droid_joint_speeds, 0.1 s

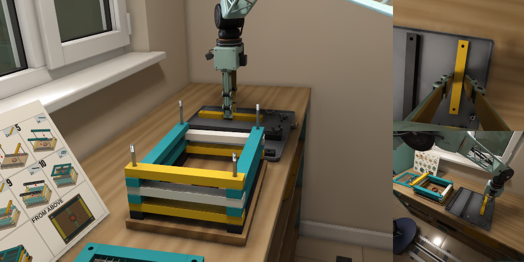R joints 30 75 42 0 63 -58, 970 -533 39, 0 0 -100, 48 -88 0, 38. Torso joints 252. Base. Camera 31 433 492, 71 -60 -37, -66 -75 -5

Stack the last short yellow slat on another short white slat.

[0.00, 0.00, 0.00, 0.00, 0.00, 0.00, 0.93, 0.000, 0.000, 0.000, 0.00]
